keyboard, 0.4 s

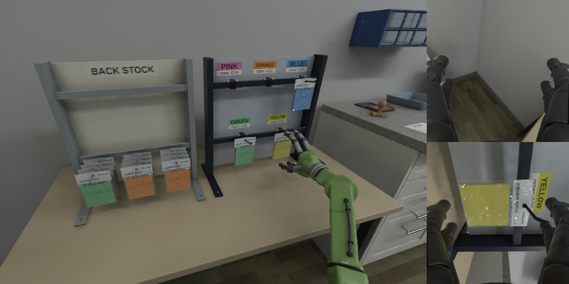R 294 393 701, -28 2 96, 0 -100 2, 126, tips 18 -72 147, 18 71 147, -18 71 147, -18 -71 147. L -609 142 148, -87 20 44, 40 -21 89, 126, tips 18 74 147, 18 -74 147, -18 -74 147, -18 74 147. Base. Head -5 27. Camera 513, 0 46 89, 100 0 0

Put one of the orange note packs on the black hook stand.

R> a1 r1 s71
